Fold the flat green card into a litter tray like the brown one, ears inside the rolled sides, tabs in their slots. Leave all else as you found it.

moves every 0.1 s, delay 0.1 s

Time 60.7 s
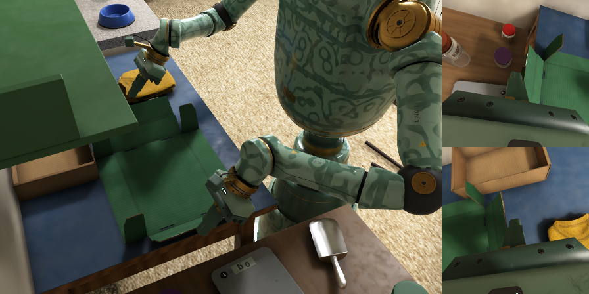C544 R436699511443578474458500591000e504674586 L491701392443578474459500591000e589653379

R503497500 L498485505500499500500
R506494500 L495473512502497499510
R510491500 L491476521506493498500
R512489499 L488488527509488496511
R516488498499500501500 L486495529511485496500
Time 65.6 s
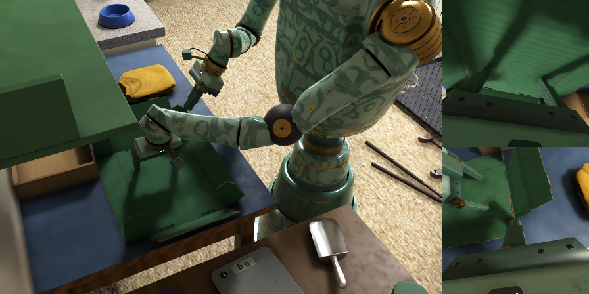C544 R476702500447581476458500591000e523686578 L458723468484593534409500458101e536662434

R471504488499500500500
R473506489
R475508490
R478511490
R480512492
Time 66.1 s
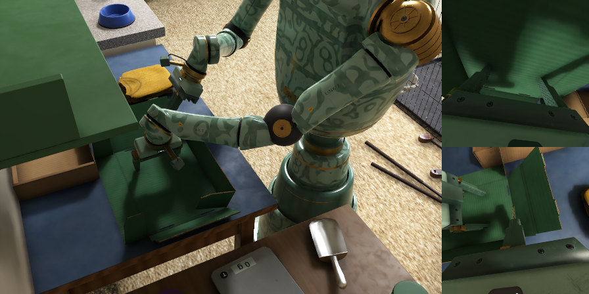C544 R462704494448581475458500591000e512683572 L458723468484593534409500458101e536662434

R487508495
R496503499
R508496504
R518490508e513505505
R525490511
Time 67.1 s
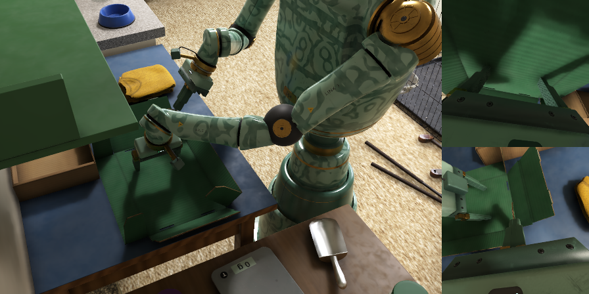C544 R472698498447581475458500591000e518686572 L458723468484593534409500458101e536662434

R460482480502500496500e473495459
R454491478502500496500e470489466
R453497479501500497500e469485473
R453500479501501497500
R453501479501501497500
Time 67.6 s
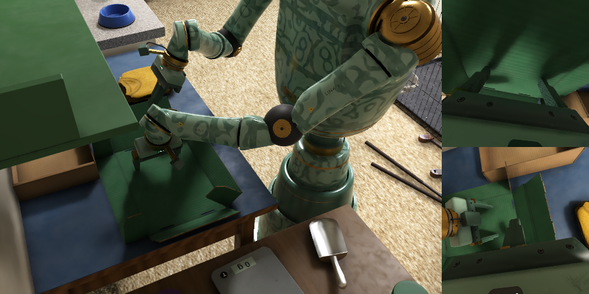C544 R450692488453586478458500591000e502680554 L458723468484593534409500458101e536662434

R452501479501500498500
R453501479501500498500
R453501479501500498500
R452501479501500498500
R453503479501500498500
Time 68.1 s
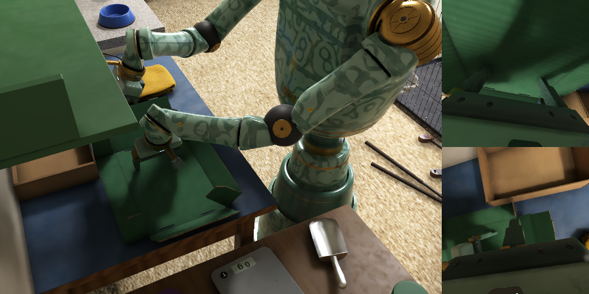C544 R425692476458589481458500591000e487665541 L458723468484593534409500458101e536663434

R461511483500500498500
R471521488500500499500
R483527494
R492526499
R500517502
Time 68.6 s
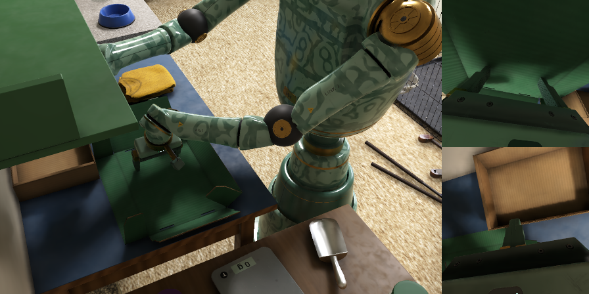C544 R410700469462591482458500591000e482653530 L458723468484593534409500458101e536662434

R505507504
R509499505
R513495507
R518493508
R521493510
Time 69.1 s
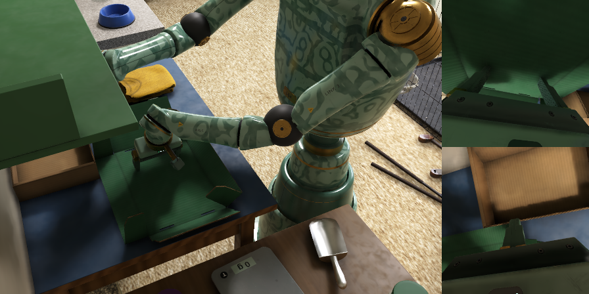C544 R415702471460590481458500591000e485660536 L458723468484593534409500458101e536662434

R525496512e513521516
R528501514
R528506514
R527511513
R525515512
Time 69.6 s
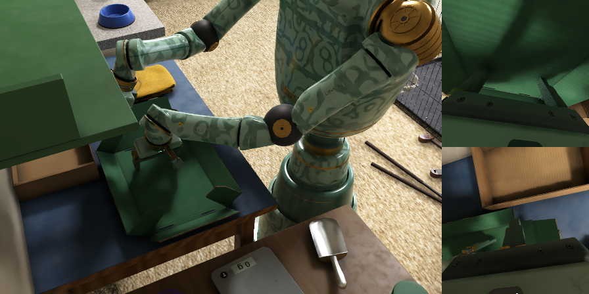C544 R426699477459589481458501591000e490669544 L458723468484593534409500458101e536662434

R523518510
R517519508
R512518506
R507516504
R504514502 L501507500
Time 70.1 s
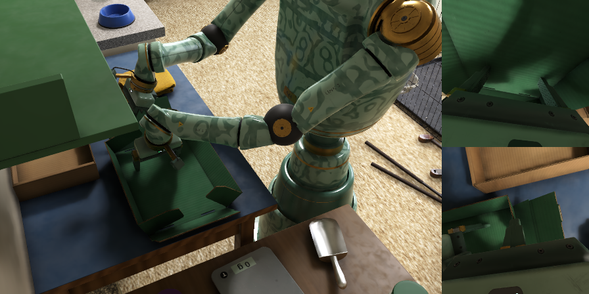C544 R438705482460590481458501591000e497676552 L458723468484593534409500458101e536662434

R501511501 L501501500
L502494499499500500492
L509482493498500500500
L518472485496501499495
L529472475495501497500
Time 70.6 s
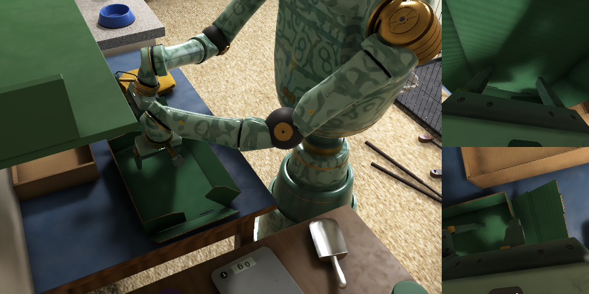C544 R439708483461590481458501591000e498677552 L459720467484593533409500458093e538664431

L535476467494500496496
L538480462493500496500
L539482461493500496497
L539482461493500496500
L539483460493501495500
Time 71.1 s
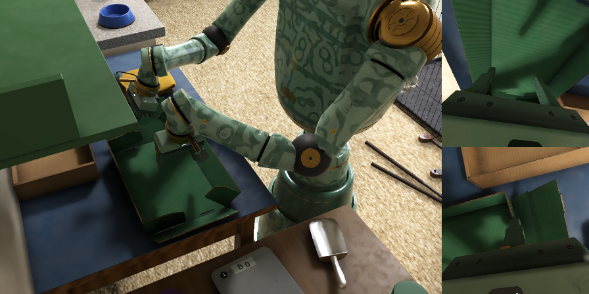C544 R439708482461590481458501591000e498677552 L476707450489597522409499458082e549667413

L537487459493501495500
L534492458493500496500
L527498462495500496500e523494476
L521503467496500497497
L511503480497500498500
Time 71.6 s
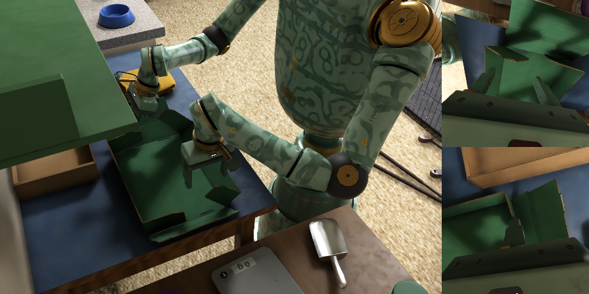C544 R439708482461590481458501591000e498677552 L495702427495599510409500458082e564663394

L504501493
hold
hold
hold
hold
hold
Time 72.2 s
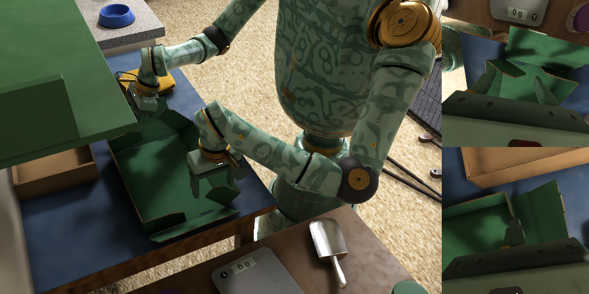C544 R439708482461590481458501591000e498677552 L497703423496600508409500458079e565663393

L497502497
L494504494500499500500
L489504492
L485503492
R499502500 L483505492
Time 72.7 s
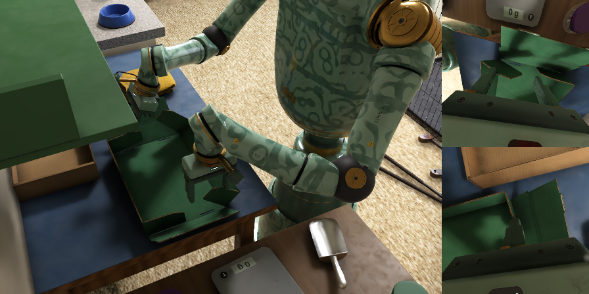C544 R439708482461590481458501591000e498677552 L494704421496600508410500457079e564663394

L483506492
L484508492
L485510492
L486512493
L487513493
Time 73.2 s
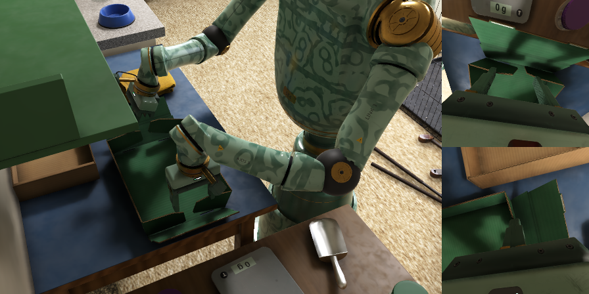C544 R439708482461590481458501591000e498677552 L485708416497600508410501457079e557662399

L491512496
L496509498
L499508499
R499499500500499500510 L500510499
R497488500500499501508 L500511499
